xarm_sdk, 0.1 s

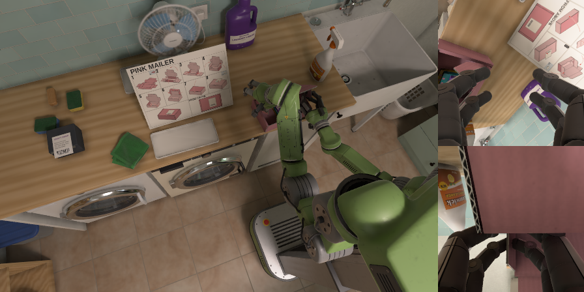R 585 -105 1010, 100 -4 -3, 5 100 3, 0, tips 18 -10 144, 18 3 144, -18 7 144, -18 -6 145. L 580 172 1148, 54 4 -84, 69 55 47, 55, tips 19 36 146, 18 -35 147, -18 -35 146, -18 35 146. Base. Camera 114 508 2021, 34 -14 -93, -33 -94 2
right.set_servo_cartesian([585.0, -105.0, 1010.3, 131.3, 87.8, 128.7])
right.set_gripper_position(0)
right.move_thumb(18.3, -9.6, 144.1)
right.move_index(18.4, 2.8, 144.0)
right.move_middle(-18.4, 6.6, 144.4)
right.move_ring(-18.4, -5.7, 145.2)
left.set_servo_cartesian([579.8, 172.5, 1147.7, 150.6, 15.8, 120.2])
left.set_gripper_position(369)
left.move_thumb(18.5, 35.7, 146.2)
left.move_index(18.4, -35.2, 146.6)
left.move_middle(-18.4, -35.1, 146.4)
left.move_ring(-18.4, 35.2, 146.4)
base.move(0.0, 0.0, 0.0)

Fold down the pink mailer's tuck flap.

right.set_servo_cartesian([585.2, -105.0, 1010.2, 146.6, 88.3, 144.0])
right.move_thumb(17.8, 10.9, 132.6)
right.move_index(19.4, -32.3, 117.0)
right.move_middle(-17.4, -22.5, 124.4)
right.move_ring(-17.4, 35.3, 111.2)
left.set_servo_cartesian([586.8, 159.8, 1156.7, 155.4, 10.2, 115.7])
left.move_thumb(18.5, 35.8, 146.3)
left.move_index(18.4, -35.4, 146.6)
left.move_middle(-18.4, -34.5, 146.3)
left.move_ring(-18.4, 35.5, 146.4)
base.move(0.1, 0.2, 0.0)
